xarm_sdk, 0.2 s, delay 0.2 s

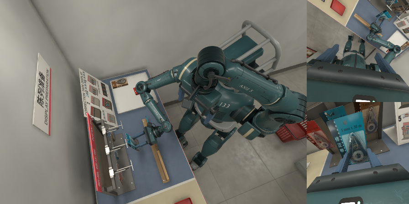R 506 -172 141, 87 -34 -36, -40 -91 -9, 52. L 351 28 623, 0 0 -100, 0 -100 0, 110. Base. Camera 639 166 1106, -34 -43 -84, -77 64 -1
right.set_servo_cartesian([506.2, -171.9, 141.1, -165.2, -68.2, -37.3])
right.set_gripper_position(405)
left.set_servo_cartesian([351.1, 28.2, 623.0, 180.0, 0.0, 0.0])
left.set_gripper_position(850)
base.move(0.0, 0.0, 0.0)

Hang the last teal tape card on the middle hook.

right.set_servo_cartesian([529.3, -140.0, 154.5, -155.9, -75.8, -46.3])
right.set_gripper_position(385)
left.set_servo_cartesian([351.0, 28.3, 622.9, 179.9, 0.0, 0.0])
base.move(-0.1, 0.0, 0.0)
